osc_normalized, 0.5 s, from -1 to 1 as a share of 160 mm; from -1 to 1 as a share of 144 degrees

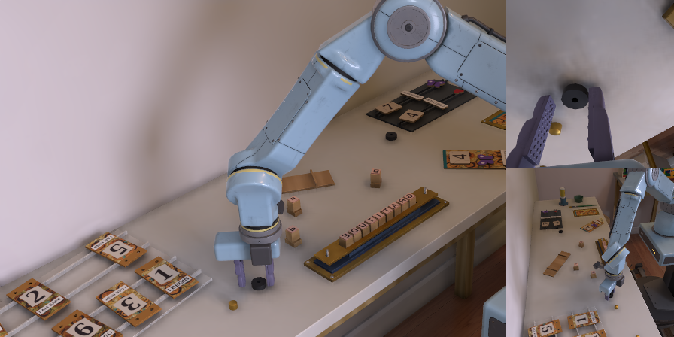R 483 383 19, 0 0 -100, -68 -73 0, 36. Camera -297 951 788, 70 -51 -50, -63 -77 -11

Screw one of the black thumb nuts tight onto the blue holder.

[0.008, 0.008, -0.015, 0.000, 0.001, -0.001, 1.00]
